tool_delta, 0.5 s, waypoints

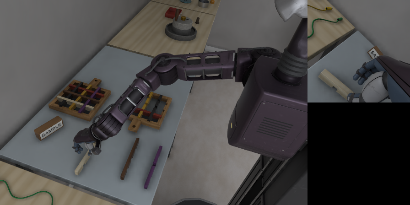R -175 749 534, 0 100 0, -95 0 31, 25, tips 13 21 105, 20 58 105, 5 58 106, -8 33 55, -18 33 50. Base. Camera 1653, 7 67 74, 99 -10 0

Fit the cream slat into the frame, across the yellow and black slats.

R500500538500500500501t500500500i500500500m500500500r500500500l500500500
